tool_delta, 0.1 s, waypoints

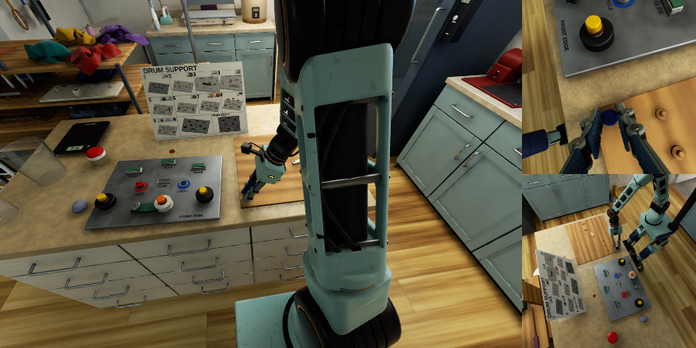R -48 568 419, -47 88 -4, -9 0 100, 23. Base. Camera 611, 0 74 67, 100 0 0

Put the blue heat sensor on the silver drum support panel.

R505500491500500498494
